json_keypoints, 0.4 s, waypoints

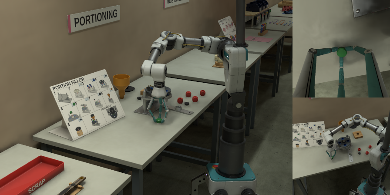R 495 199 13, 0 0 -100, -96 -26 0, 29, tips 0 -18 199, 18 11 199, -19 12 199. Base. Camera 655 2280 900, -4 -94 -34, -100 4 0
{"arm": {"points": [495.2, 199.3, 133.4, 518.9, 205.6, 13.4, 472.0, 192.8, 13.3], "thumb": [0.0, -18.2, 198.5], "index": [18.3, 10.9, 198.8], "middle": [-19.2, 11.9, 199.1]}, "base": [0.0, 0.0, 0.000]}

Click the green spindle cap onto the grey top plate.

{"arm": {"points": [495.2, 198.1, 150.5, 511.7, 202.4, 30.5, 479.3, 193.6, 30.4], "thumb": [0.0, -2.9, 193.4], "index": [-1.5, -0.5, 191.1], "middle": [1.6, -0.8, 191.3]}, "base": [0.1, -0.1, 0.000]}
